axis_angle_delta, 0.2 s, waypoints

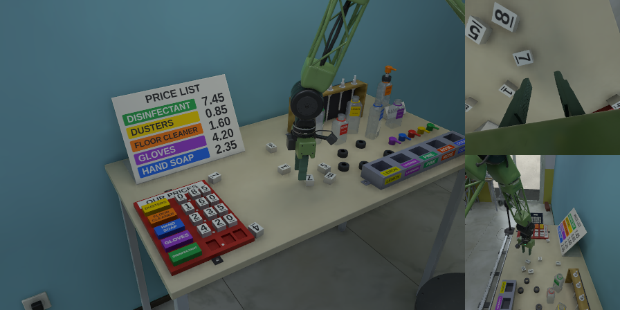R 724 9 878, 0 1 -100, -19 98 1, 43. Base. Camera 787 985 1540, 12 -84 -52, -99 -13 -2

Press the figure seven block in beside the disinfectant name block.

position: -2.5 -2.9 -0.9; rotation: -0.30 0.11 -0.95 1.6
base: 0.0 0.0 0.0
